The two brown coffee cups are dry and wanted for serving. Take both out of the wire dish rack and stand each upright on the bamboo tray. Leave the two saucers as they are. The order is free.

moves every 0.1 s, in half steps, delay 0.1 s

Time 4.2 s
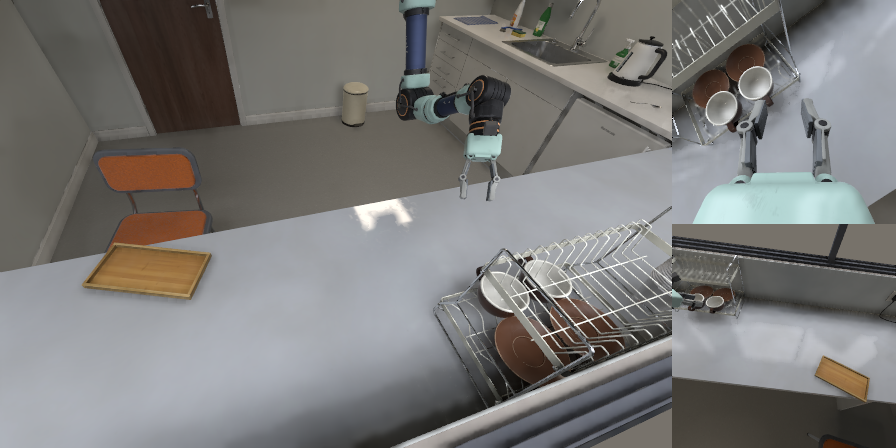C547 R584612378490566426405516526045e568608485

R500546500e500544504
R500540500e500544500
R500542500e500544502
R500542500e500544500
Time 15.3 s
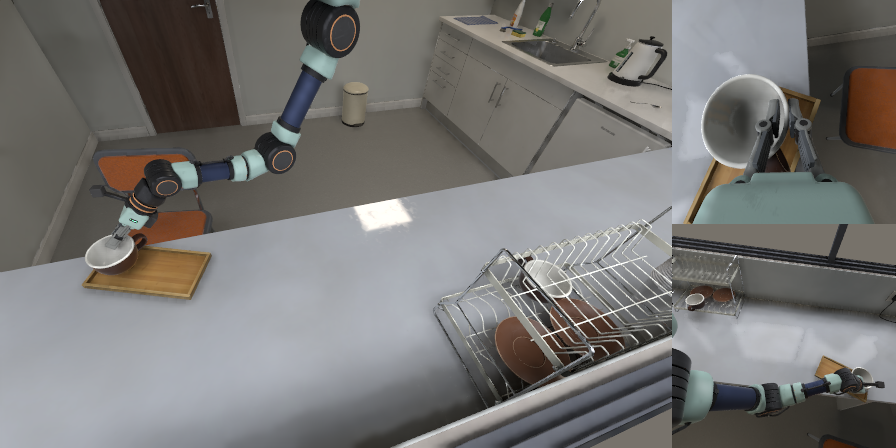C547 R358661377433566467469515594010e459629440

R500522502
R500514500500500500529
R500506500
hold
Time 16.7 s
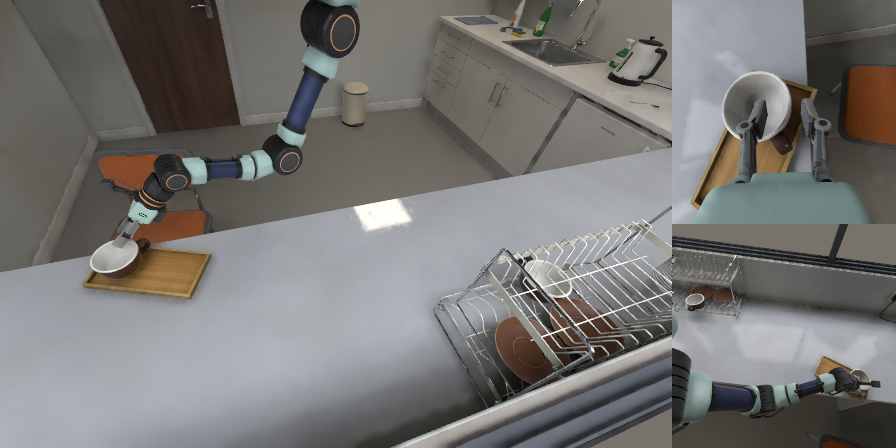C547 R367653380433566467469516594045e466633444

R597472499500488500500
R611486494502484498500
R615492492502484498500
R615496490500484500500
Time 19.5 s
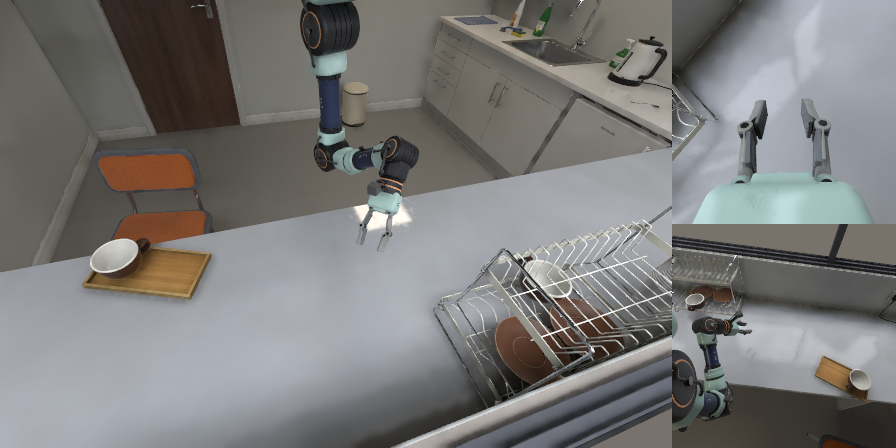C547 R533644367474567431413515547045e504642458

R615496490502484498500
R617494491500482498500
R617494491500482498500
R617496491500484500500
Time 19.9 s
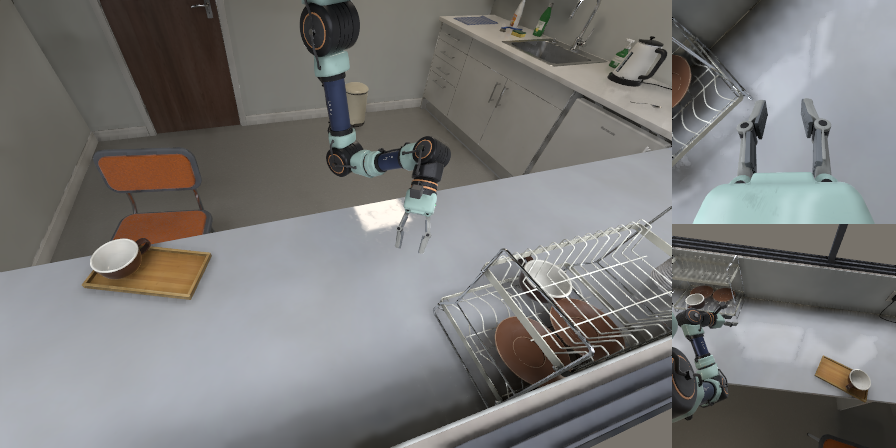C547 R557643365482568429408515537045e516639451

R615496490500484500500
R619496491500482498500
R619494491502482498500
R617494491502480498500
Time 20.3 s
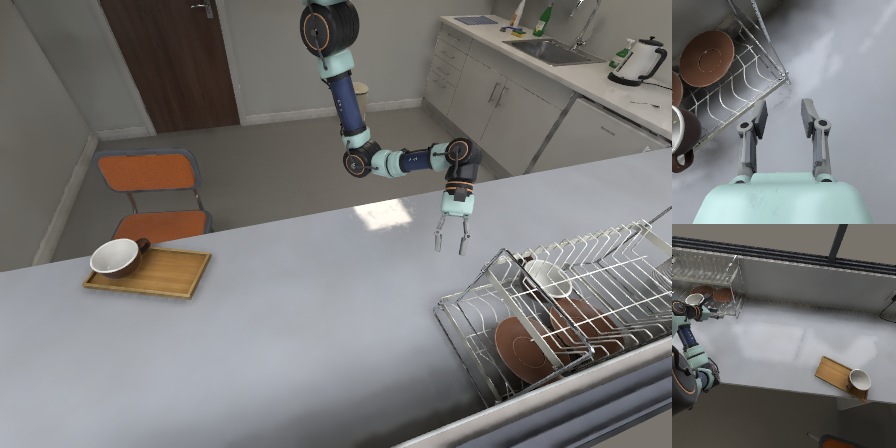C547 R578642363489568427405515528045e526635446

R615494490500480498500
R613498492500482498500
R615496492500484498500
R611496492500486498500
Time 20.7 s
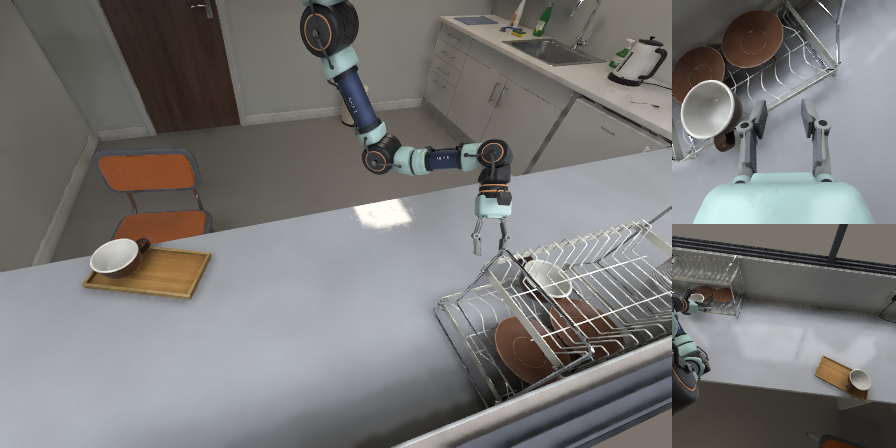C547 R605641361499568427402515515045e543625440

R601498491500488498500
R579498493500490498500
R553498497500492498500
R526500500
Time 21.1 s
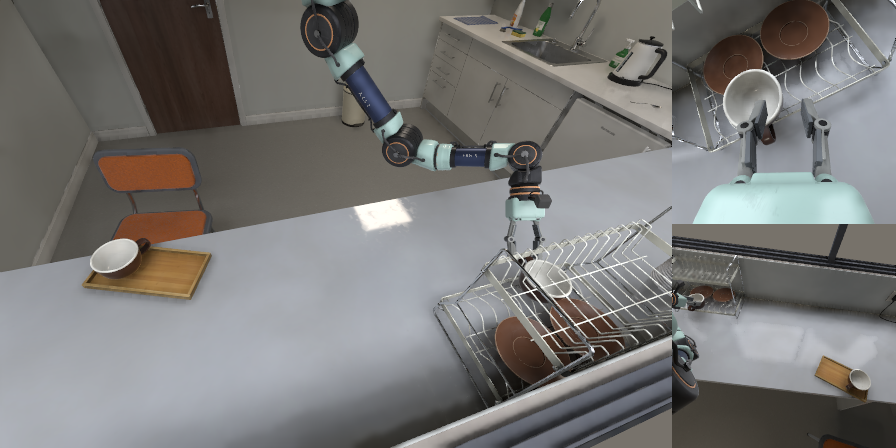C547 R621641360504568427402515509045e553616437

hold
hold
hold
R501518484
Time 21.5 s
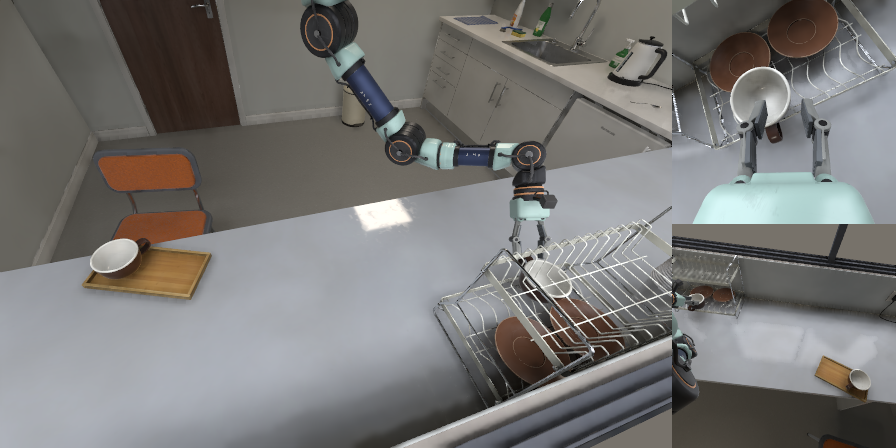C547 R623641360505568427402516508045e553616437

R501536470
R499544464
R501542466
R503540468
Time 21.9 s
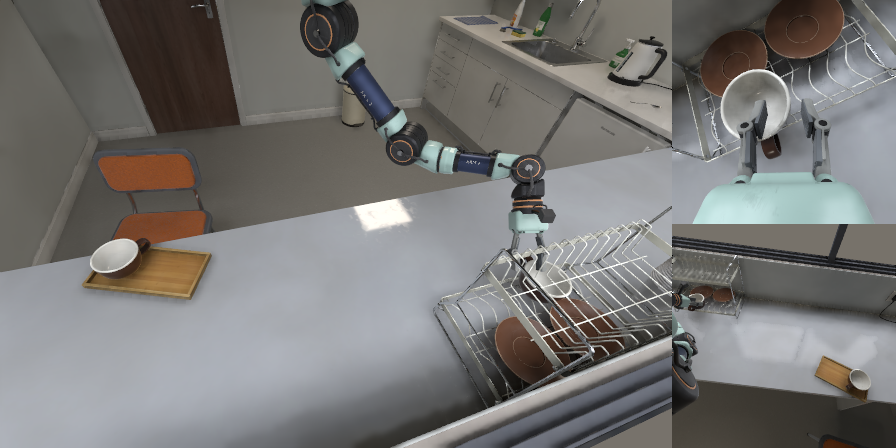C547 R623649353504568427402515509045e554613434

R503534472500498498460
R502522482500498498460
R501512490502500500460
R500504498500500500462
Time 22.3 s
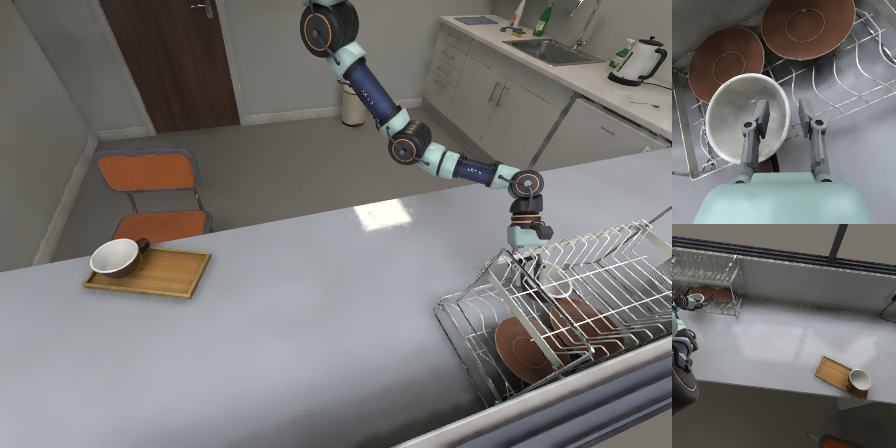C547 R623654349505568427402516508027e555611431

hold
R500502502
hold
hold
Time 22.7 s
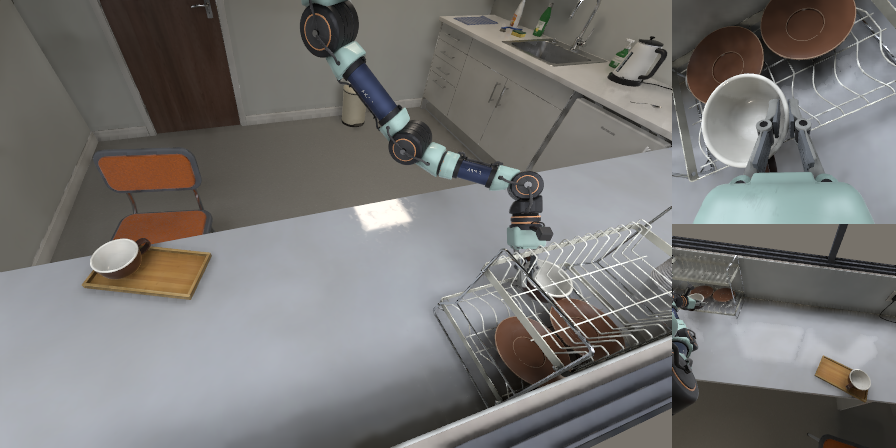C547 R623654349505568427402516508010e555611431

hold
hold
R500500500500500500500
R502500500
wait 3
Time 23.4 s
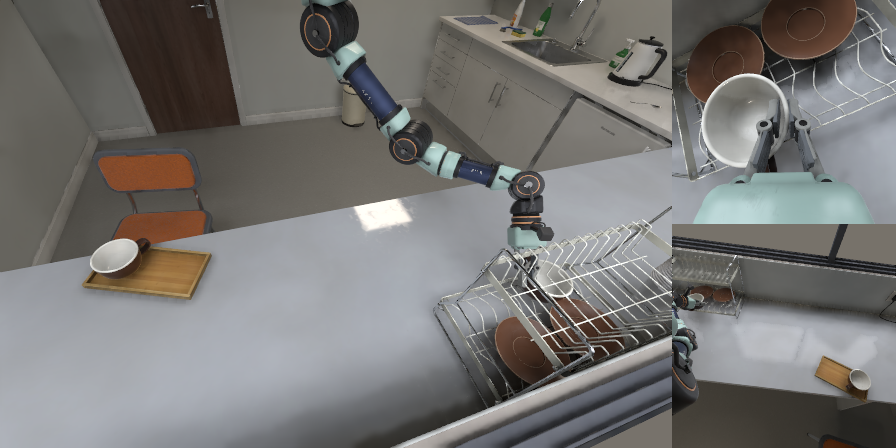C547 R623654349505568427402515508009e555611431

R497480506
R491464515
R473458534500504498500
R451466552500510500500
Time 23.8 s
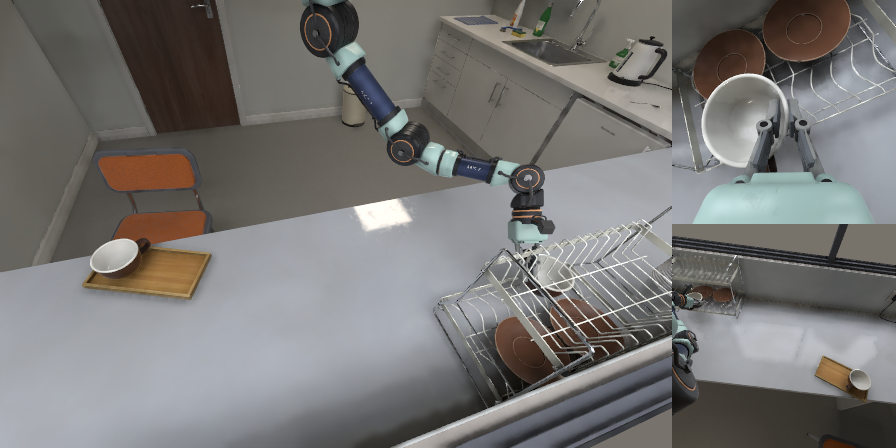C547 R621649352505569427402516509009e553615434

R428474564500512500500
R416484559498514500500
R399490545498516500500
R393496528500516502500
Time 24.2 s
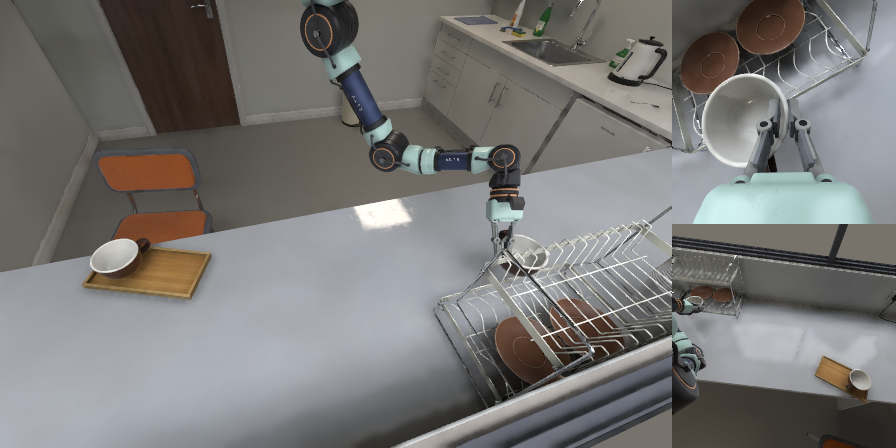C547 R604645365499568427403516517009e540627443

R388498514500516502500
R387502508500518500500
R385502504500516500500
R385502502500514502500
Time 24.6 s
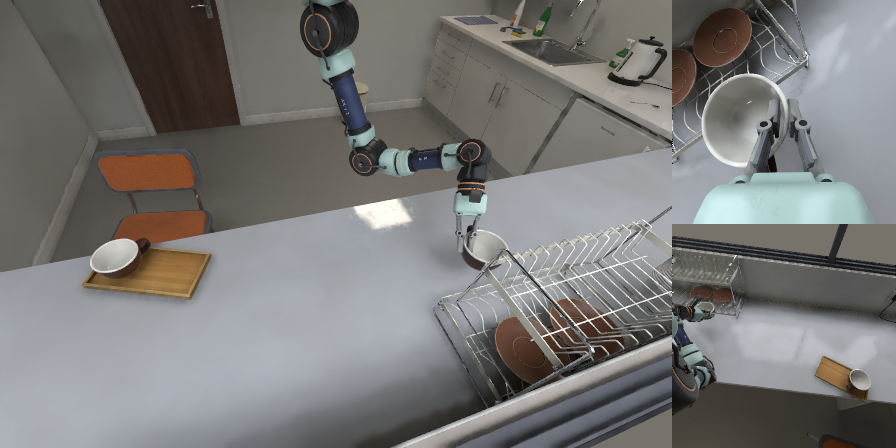C547 R580645367491569428405516527009e527635447

R385502502498516502500
R383504501498516500500
R385504502500514500500
R383502501500514500500
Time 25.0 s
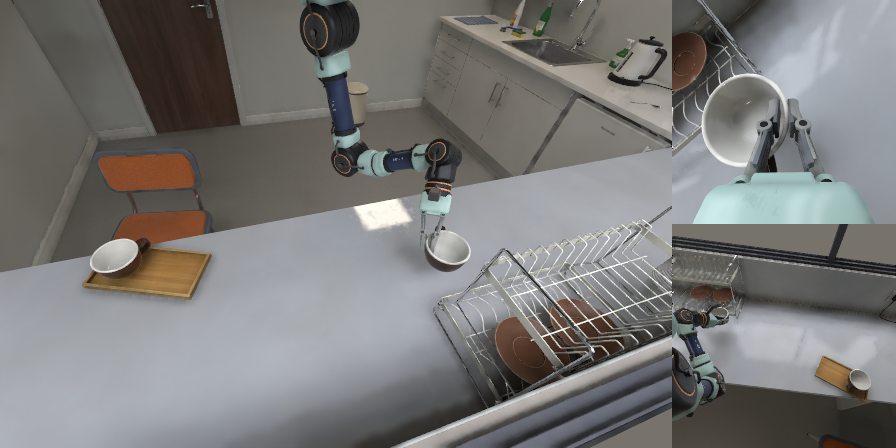C547 R556646368484569429408516536009e513640453

R387502502498516500500
R389502502498516500500
R387502504500514502500
R385502504500514502500
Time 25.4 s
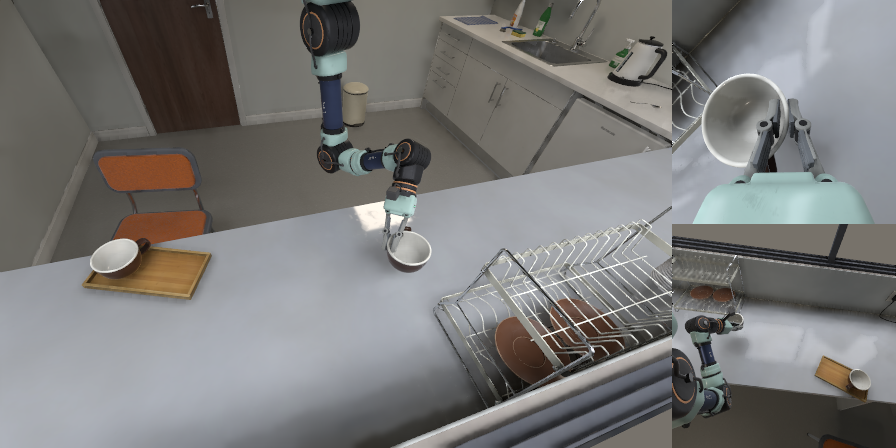C547 R533647368477569431412516545009e502642460

R383502503498514500500
R383502501498514500500
R383502503500516500500
R387502504500516502500
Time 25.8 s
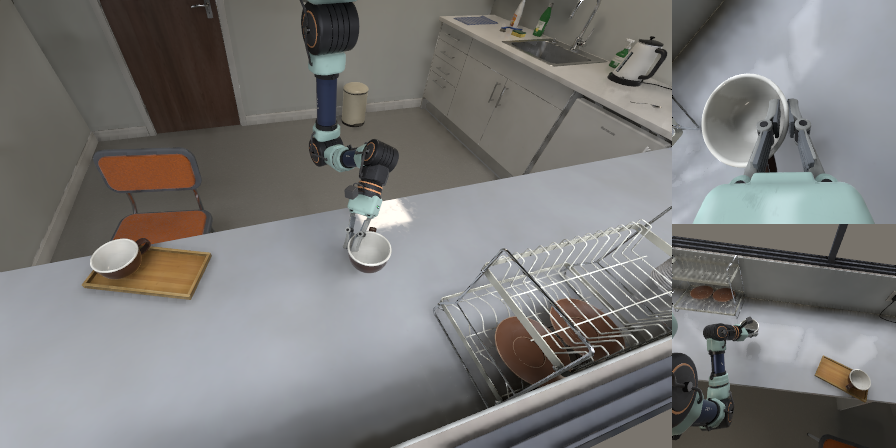C547 R509648369471569434417516553009e496642469

R385502504498514502500
R387502502498514500500
R385502504498514500500
R387500502498514502500
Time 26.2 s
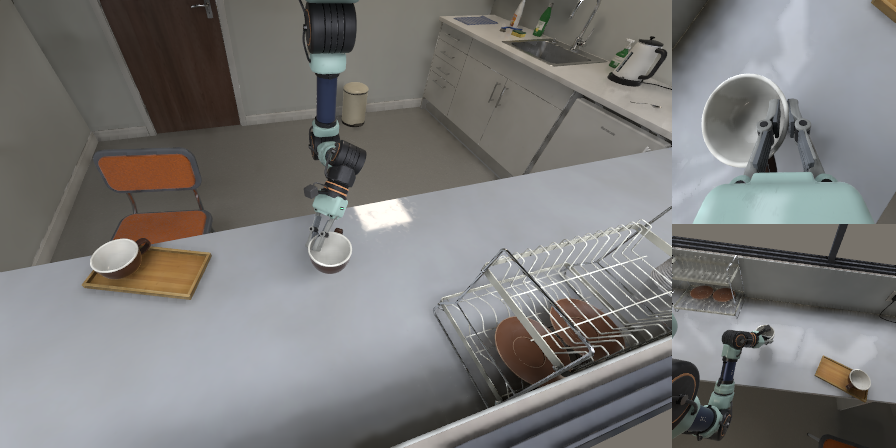C547 R485649369464569437422516561009e496642474

R387502504500514502500
R387502504500514500500
R385500504498516500500
R385500504498516502500
